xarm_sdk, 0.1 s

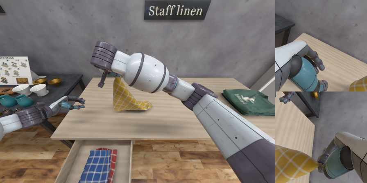R 708 128 1163, 55 -42 -72, 59 81 -2, 0, tips 19 56 151, 31 65 156, 3 60 155. L 643 399 966, 32 -79 -53, -92 -38 1, 30, tips 21 -33 153, 30 -83 154, 6 -83 155. Base. Head 0 40. Camera 198 0 1457, 77 0 -64, 0 -100 0
right.set_servo_cartesian([707.5, 127.6, 1162.9, -178.8, 43.7, 144.6])
right.set_gripper_position(0)
right.move_thumb(19.0, 56.2, 151.2)
right.move_index(30.9, 65.5, 155.8)
right.move_middle(3.3, 59.9, 154.6)
left.set_servo_cartesian([643.2, 399.4, 966.5, 179.3, -58.2, -66.9])
left.set_gripper_position(214)
left.move_thumb(21.4, -32.7, 153.1)
left.move_index(30.0, -83.0, 154.5)
left.move_middle(5.8, -83.2, 154.7)
base.move(0.0, 0.0, 0.0)
head.move(0.0, 40.1)

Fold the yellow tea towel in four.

right.set_servo_cartesian([704.4, 127.8, 1162.8, -179.0, 43.5, 144.7])
right.move_thumb(26.6, 88.9, 134.1)
right.move_index(27.4, 34.0, 140.6)
right.move_middle(7.6, 47.3, 146.7)
left.set_servo_cartesian([644.0, 399.1, 965.4, 179.0, -58.2, -67.2])
left.set_gripper_position(216)
left.move_thumb(21.2, -32.6, 153.3)
left.move_index(30.0, -83.1, 154.5)
left.move_middle(5.8, -83.4, 154.8)
base.move(0.1, 0.0, 0.0)
